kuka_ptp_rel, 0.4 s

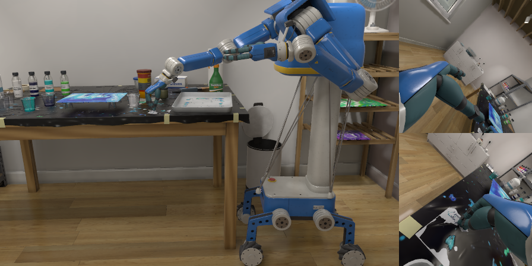R joints 64 -1 -45 35 23 -54 41, 725 78 776, 0 0 -100, 99 14 0, 0, tips 13 48 124, 22 47 124, 3 46 125. L joints -38 24 56 135 93 -44 62, 348 465 1069, 78 -62 -3, -61 -78 14, 96, tips 15 12 123, 21 -106 124, 4 -106 125. Torso joints 576. Base. Camera 408 1709 1149, 6 -95 -29, -100 -6 -1

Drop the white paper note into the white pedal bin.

R: PTP_REL {A1 0.05, A2 1.01, A3 0.39, A4 2.89, A5 0.09, A6 -2.38, A7 0.11}
R: SET_thumb({thumb_x -3.1, thumb_y -21.2, thumb_z 12.5})
R: SET_index({index_x 2.2, index_y 14.7, index_z 8.9})
R: SET_middle({middle_x -0.1, middle_y 9.3, middle_z 5.2})
